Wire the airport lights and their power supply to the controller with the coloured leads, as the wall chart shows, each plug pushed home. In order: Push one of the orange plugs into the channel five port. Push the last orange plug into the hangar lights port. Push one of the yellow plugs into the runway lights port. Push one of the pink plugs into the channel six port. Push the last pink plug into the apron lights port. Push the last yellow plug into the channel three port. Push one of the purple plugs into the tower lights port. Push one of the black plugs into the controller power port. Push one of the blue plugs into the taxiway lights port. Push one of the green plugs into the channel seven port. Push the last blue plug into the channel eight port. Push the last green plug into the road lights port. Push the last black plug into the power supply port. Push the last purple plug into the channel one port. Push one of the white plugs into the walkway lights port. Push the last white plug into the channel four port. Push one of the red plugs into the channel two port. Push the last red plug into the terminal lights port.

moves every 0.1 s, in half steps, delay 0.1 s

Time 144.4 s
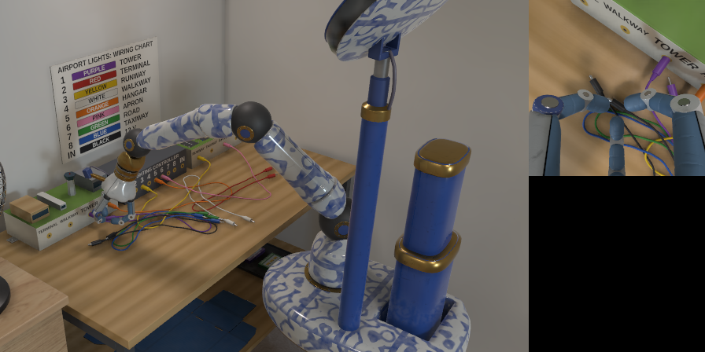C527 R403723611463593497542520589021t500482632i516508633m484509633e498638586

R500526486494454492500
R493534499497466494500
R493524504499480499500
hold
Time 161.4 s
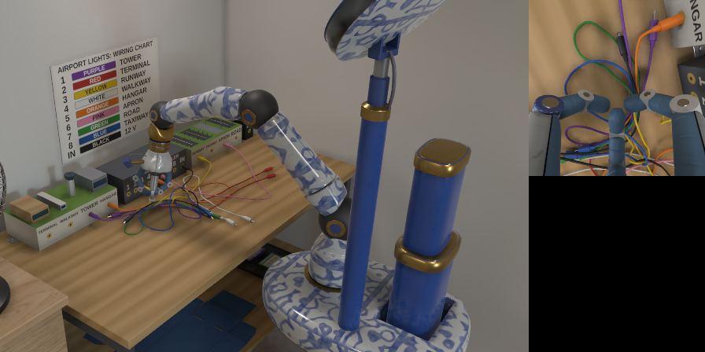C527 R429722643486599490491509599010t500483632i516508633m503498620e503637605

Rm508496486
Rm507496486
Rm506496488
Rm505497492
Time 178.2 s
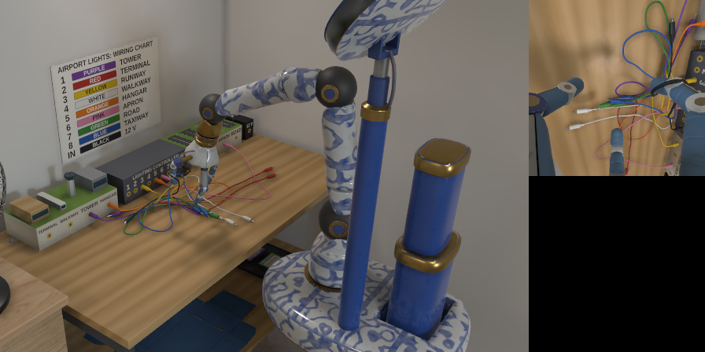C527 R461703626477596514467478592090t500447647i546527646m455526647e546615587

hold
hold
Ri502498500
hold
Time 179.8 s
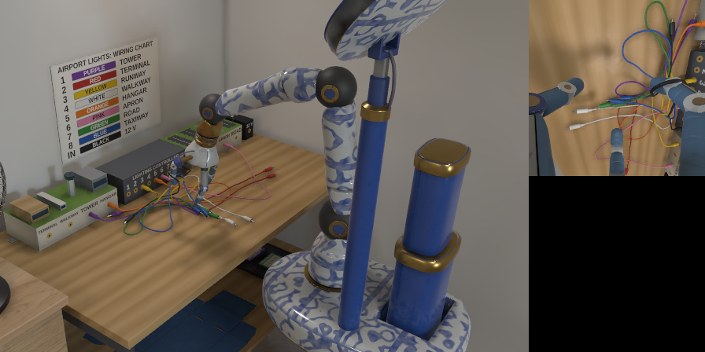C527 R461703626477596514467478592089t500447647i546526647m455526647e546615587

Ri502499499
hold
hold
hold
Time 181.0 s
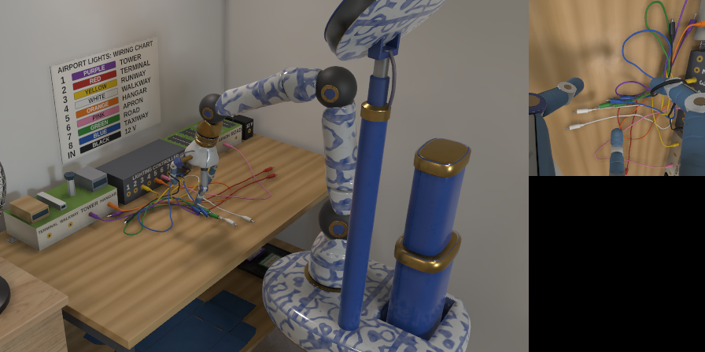C527 R461703626477596514467478592089t500447647i546527647m455526647e546615587

R496498510517504488500
R495498514522506483500
R495498517527508478500
R495498520529510478500i500499500
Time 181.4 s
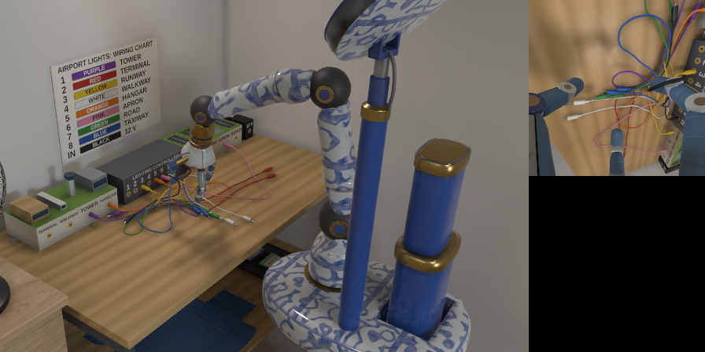C527 R460702629487596526467471590090t500447647i547526647m455526647e542616587

R493498521529510478500
R493498519528510480500i499500500
R493500516524508481500
R496500513520506486500i499501500
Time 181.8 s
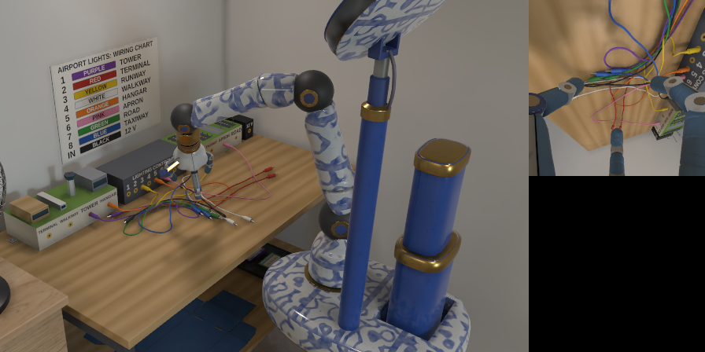C527 R459702633503589545468459585090t500447647i547526647m455526647e533618587

R497498511515506490500
R497498506508504494500
hold
hold
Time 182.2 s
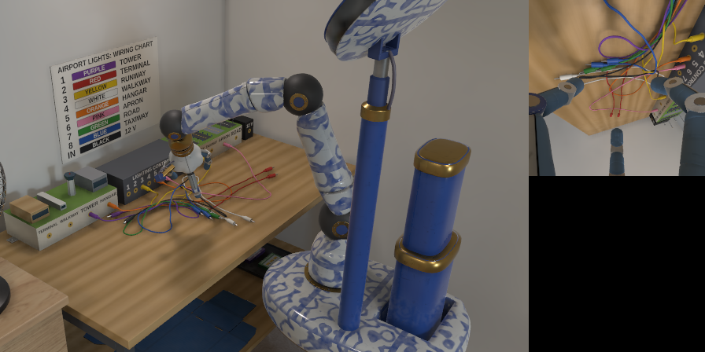C527 R459701635511585552468454583090t500447647i546527647m455526647e527620586

hold
R500496497
R500490494
R498484490
R498482487
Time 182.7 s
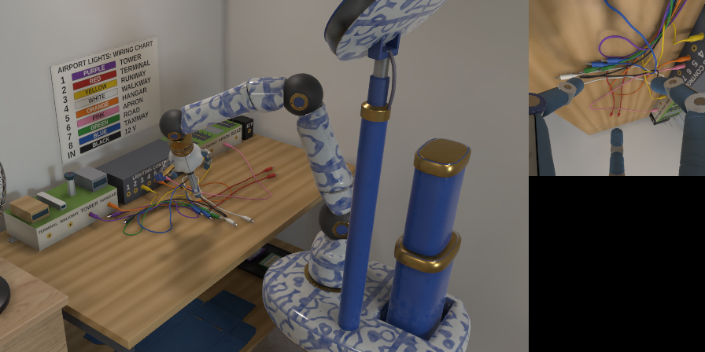C527 R459700635511585552468454583090t500447647i546527647m455526647e527620586

R498480487
R498480487
R498482490
R497484492
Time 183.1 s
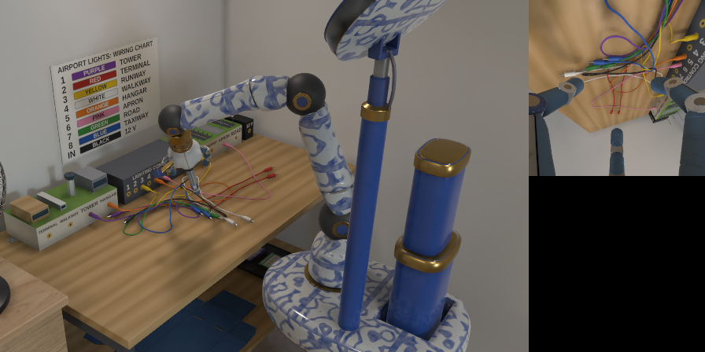C527 R459696632511585552468454583090t500447647i546527647m455526647e528619586

R498486493
R498488493
hold
hold
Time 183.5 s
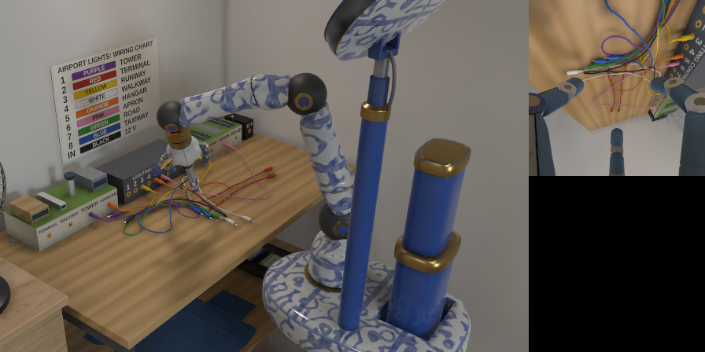C527 R458694630511585552468454583090t500447647i546527647m455526647e529619585

hold
R501506504494492500500t500506500i495497500m505497500
R503512508487482499500t500511497i490494498m509494497
R504518513483474497500t500512495i490494496m510494495
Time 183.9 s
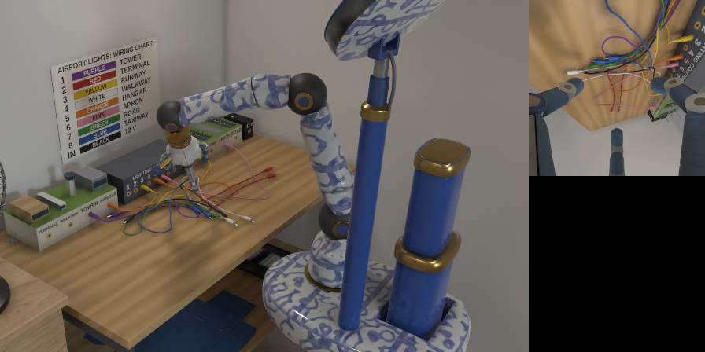C527 R458694630510586551467455583088t500448647i546526647m455526647e529619585

R504522513480470498500t500511491i489494492m510494491
R503526514476468496500t500511489i489494487m511494488
R503526514474466495500t500512491i489494490m511494491
R505526515474466492500i490494494m510494495
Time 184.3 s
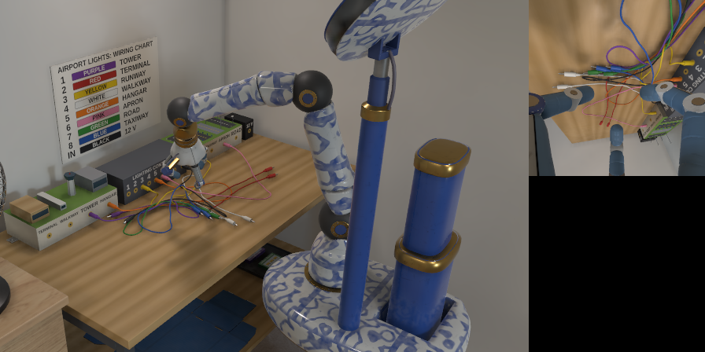C527 R459699633503592540449467580057t500464638i532518639m469518638e532618588

R505526515474466492500i491495498m509495498
R505526515476466491500i490494499m510494499
R503528514477466489500t500502500i495497500m505497500
R503526514477468489500t500505500i496497500m505497500
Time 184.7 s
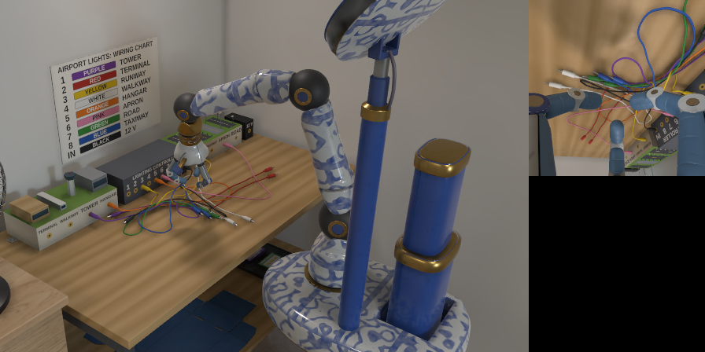C527 R460704636501597523429485569034t500472633i520512633m480511633e531619591

R503526517477468489500t500507500i497498500
R503526517481466490500
R502526516483464492500t500504500e473516519
R502524516484464493500t500500499
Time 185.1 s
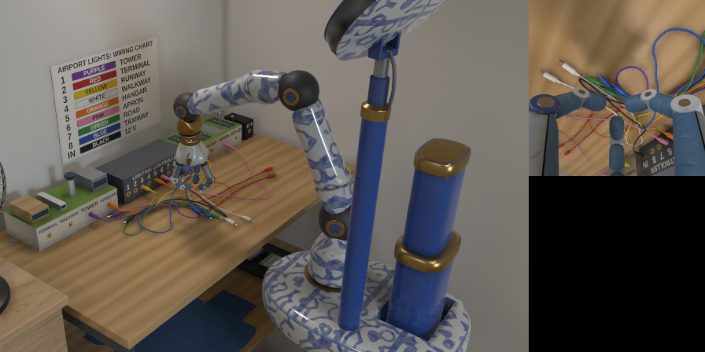C527 R460710638506599509414500551022t500478633i516509633m485509633e525622597

R502522516484464496500t500503498i495497497m505497497
R503520517486464497500t500502500i500501500m500501500
R505520515486464497500t500502499i497499498m503499498
R500520514486462497500t500501501i502502501m498501501
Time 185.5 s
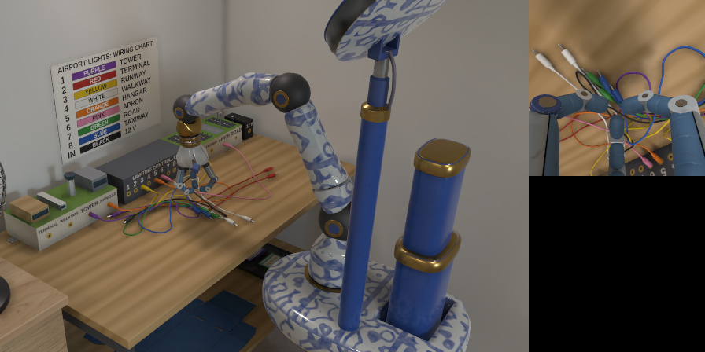C527 R461715641509600499404508526016t500481632i513507631m487507631e521625602

R502522516487462496500i502501501m498501501
R502522516486464495500
R503520514487464493500
R502520516487464493500
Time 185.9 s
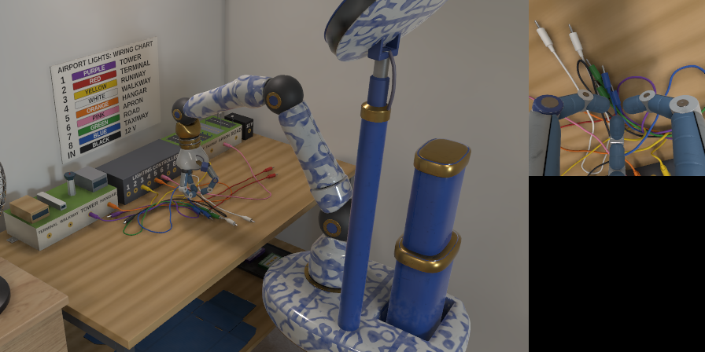C527 R461720644513599492401513499019t500482632i515509632m485509632e517629607

R500520514490464493500
R502518513490468493500
R502516510493474493500
R503512508494478494500
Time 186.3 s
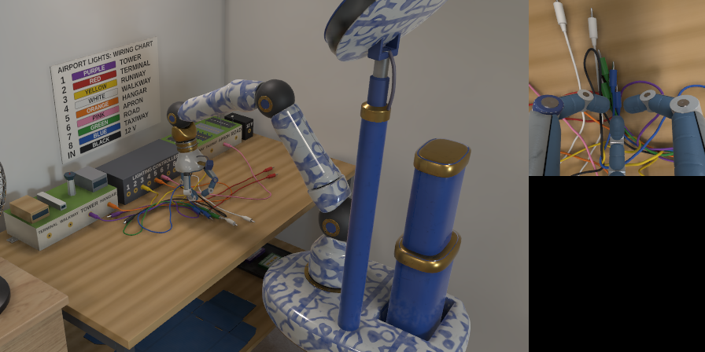C527 R462724647521597488405517472019t500482633i515509632m485509633e512633613

R502510507496484496500
R501504504497490497500
hold
R500500500500500500500
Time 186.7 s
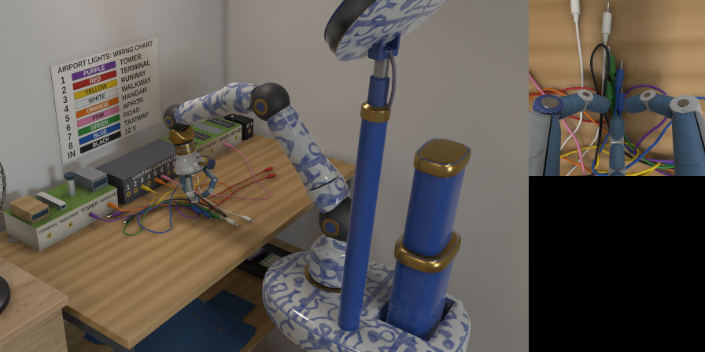C527 R463726649526596488410519461019t500482633i515509632m485509633e510636615

hold
Rm507496502
Rm509495499
Rm513493490
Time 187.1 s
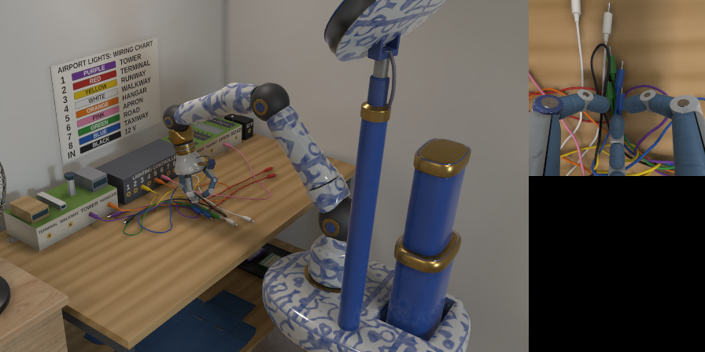C527 R462726649526596488410519460018t500482633i515509632m487508634e510636615

Rm513492489
Rm512493488
Rm510494487
Rm510494487
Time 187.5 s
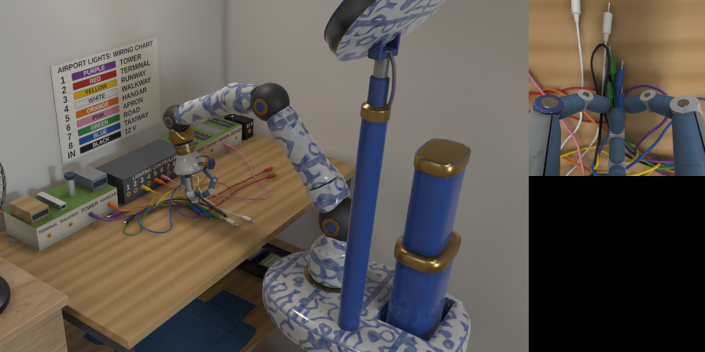C527 R462726649526596488410519461009t500482633i515509632m502499622e510636615

Rm509495486
Rm508496486
Rm507496486
Rm506496488
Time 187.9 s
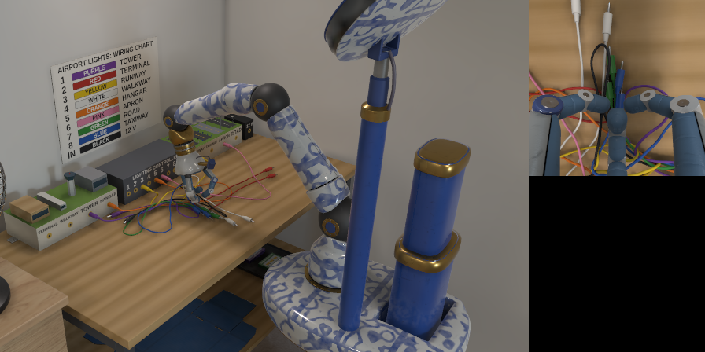C527 R462726649526596488410519461017t500482633i515509632m512493606e510636615

Rm505497492
Rm503498495
R503500497
R514502494
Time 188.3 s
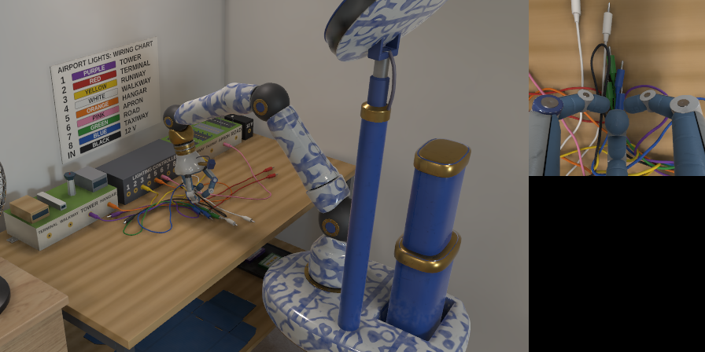C527 R463726649526596488410519461021t500482633i515509632m518490596e510636615

R527504487
R539506482499500499500
R546508478
R549510478499500499500
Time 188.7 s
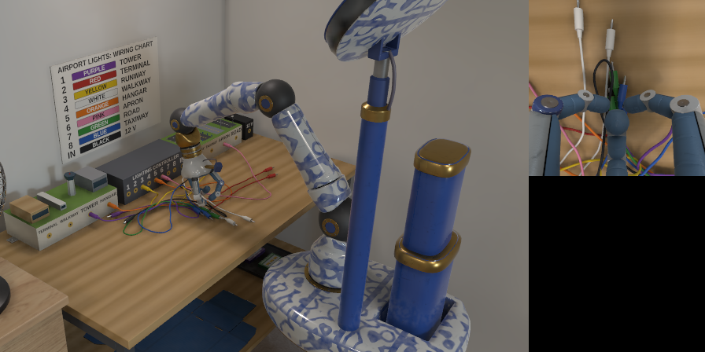C527 R469727646526596487410519460022t500482633i515509632m518490595e513633613

R548508479499500496500
R542508482
R535506484
R529504487499500499500
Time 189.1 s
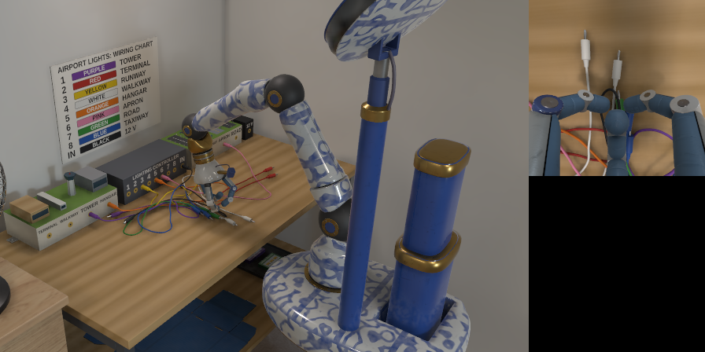C527 R478729641527595487411520460022t500482633i515509632m518490595e518629610

R521504490
R511502494
R506500497
hold
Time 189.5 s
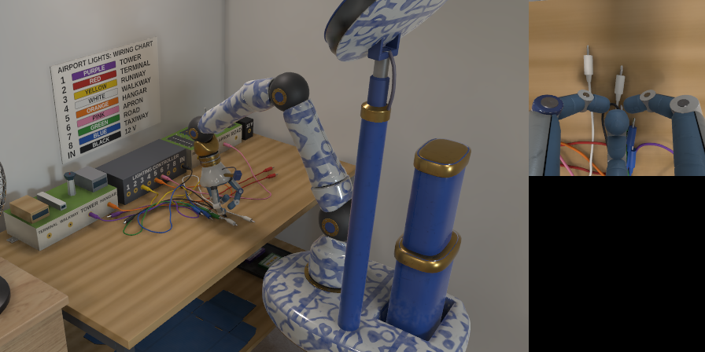C527 R482730639528595486411520460022t500482633i515509632m518490595e521627609

hold
R507506496499508499500
R513514490500516500500
R514522488500516500500
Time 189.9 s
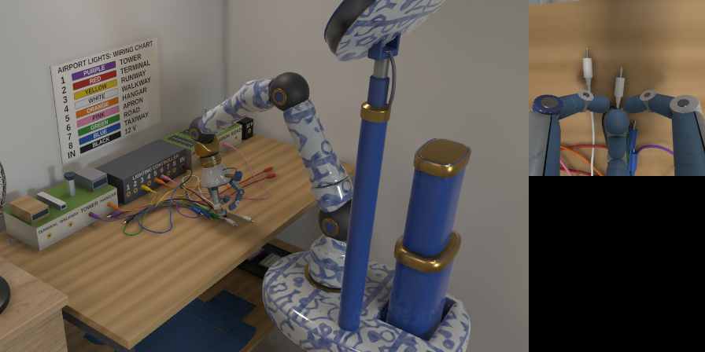C527 R483731639528595485409521463022t500482633i515509632m518490595e521627609

R513524490500514500500
R508522494
R506518497500504500500
R501512499
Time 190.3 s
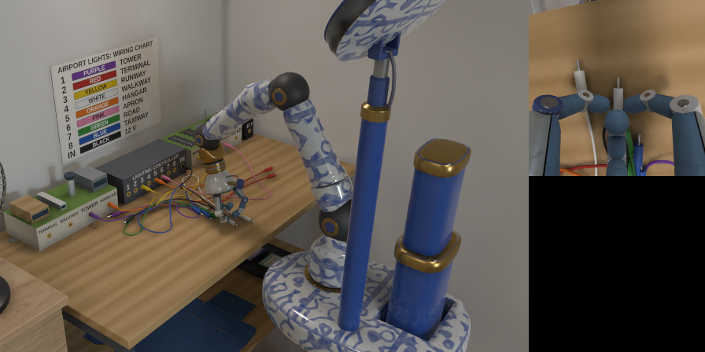C527 R485735637526595483407521471022t500482633i515509632m518490595e521627609

R500504500
hold
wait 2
R500502500
R500504500
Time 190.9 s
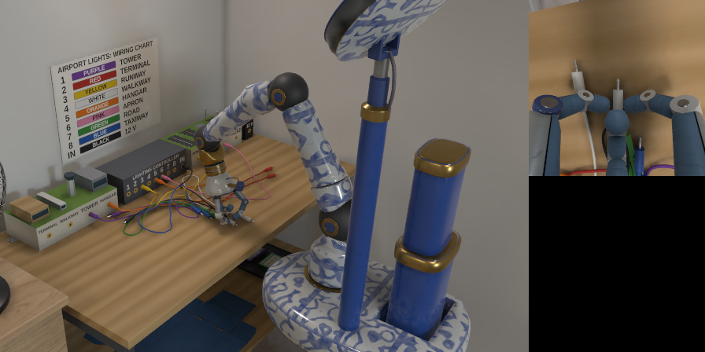C527 R485736637526595482406521471022t500482633i515509632m518490595e521627610

R500504500
R500504500
hold
R500504500
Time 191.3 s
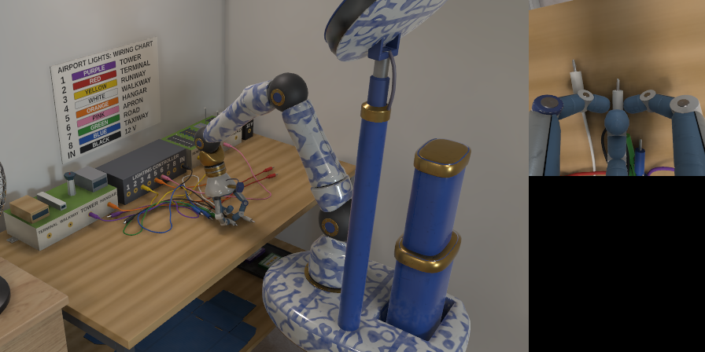C527 R485737637526595482406521471022t500482633i515509632m518490595e520628610

hold
R500504500
hold
R500504500
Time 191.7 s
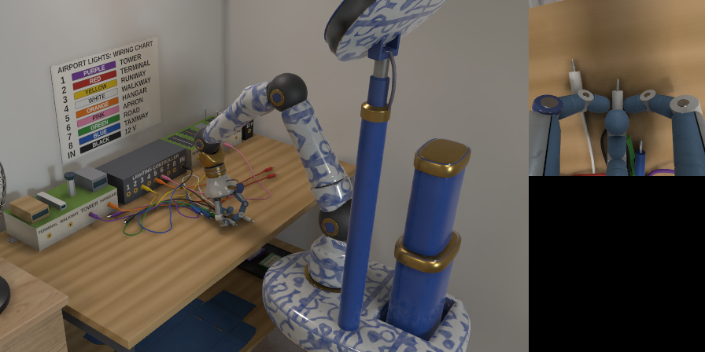C527 R485738637526595482406521471022t500482633i515509632m518490595e520628610

R500500500
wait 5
R500498500
hold
R500498500
hold
hold
Rt500502502i498499501
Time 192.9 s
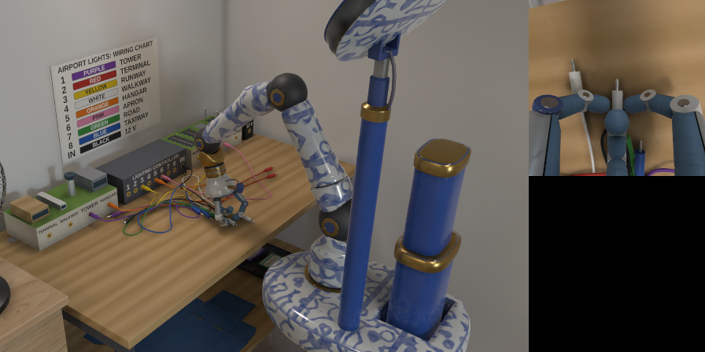C527 R485738637526595482406521471022t500482633i515509632m518490595e520628610

Ri497498498
Rt500505499i496498498
Rt500506497i496498497
Rt500506497
Rt500506497i497498498
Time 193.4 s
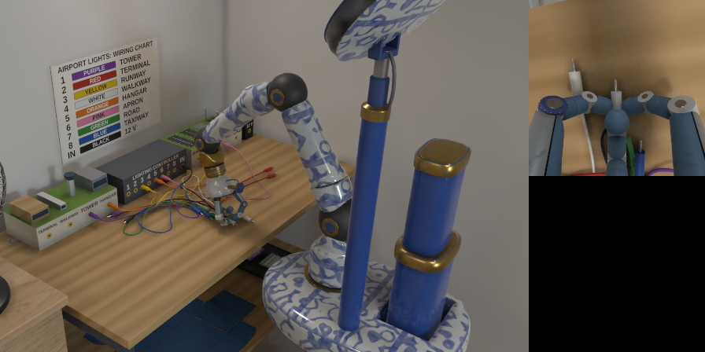C527 R485738637526595482406521471017t500486633i512508631m518490595e520628610

Rt500506497
Ri497496498
hold
Rt500504498
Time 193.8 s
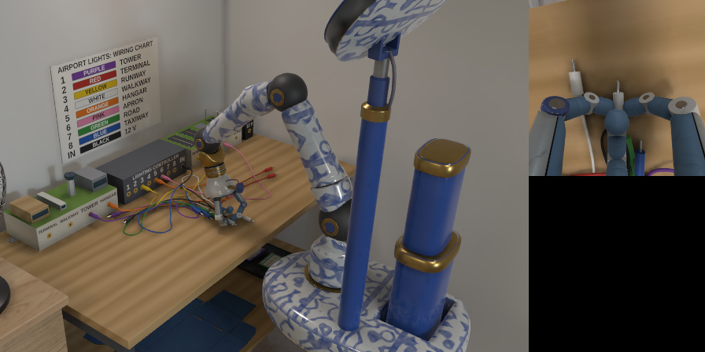C527 R485738637526595482406521471016t500488632i512510632m518490595e520628610

hold
hold
hold
hold
R501492501500494500500
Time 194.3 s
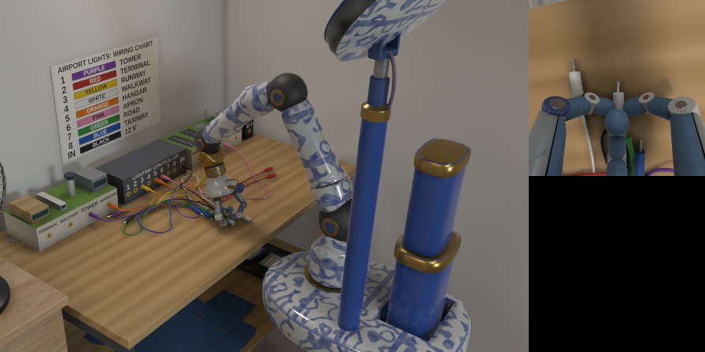C527 R485738637526595482406521471016t500489632i512510632m518490595e520628610

R504484504500486500500
R509476508500478500500
R512476514500474500500
R516482521500474500500
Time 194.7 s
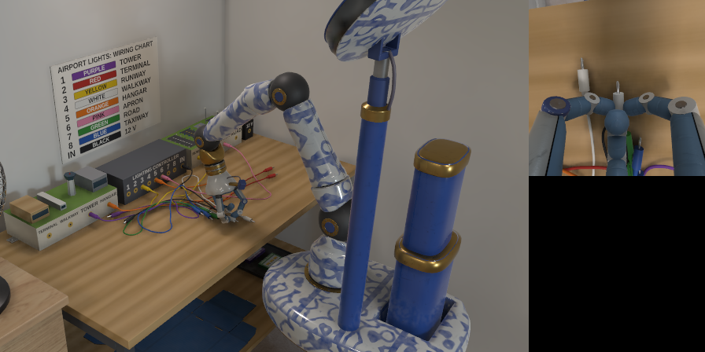C527 R486735638528595485409520463016t500489632i512510632m518490595e522627609

R520490528500478500500
R523494534500480500500
R522496535500480500500
R522500535500482500500
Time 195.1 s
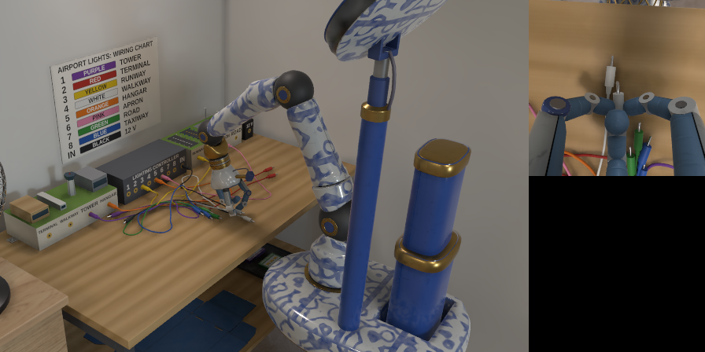C527 R490732643529595490417520448016t500489632i512510632m518490595e524626609

R520506536500484500500
R518508536501484499500
R515510534503486500500
R515514528501488501500
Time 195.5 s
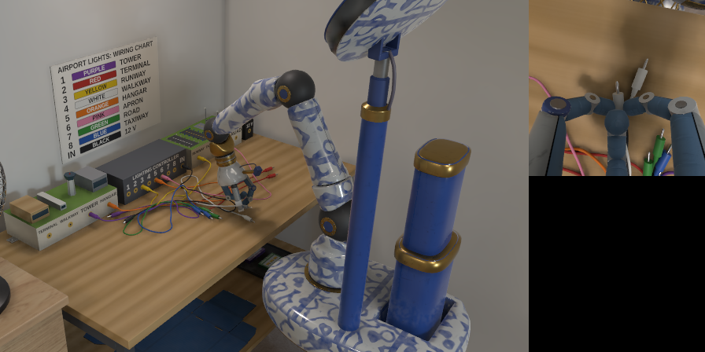C527 R494733651531595493424520438016t500489632i512510632m518490595e525626612

R512516522500490500500
R507516515
R503514508501496499500
hold
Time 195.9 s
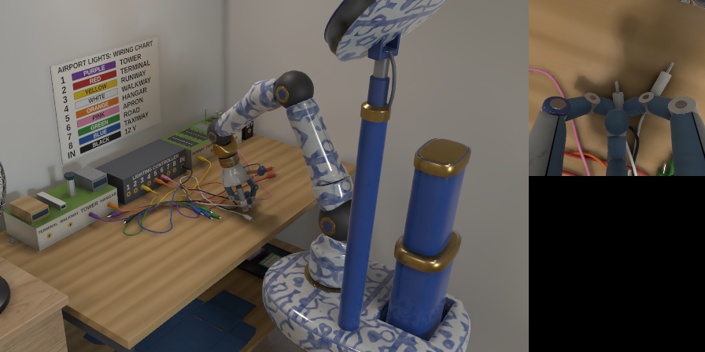C527 R496736656531595495429520433015t500489632i512510632m518490595e524628614

R500504500
hold
hold
hold
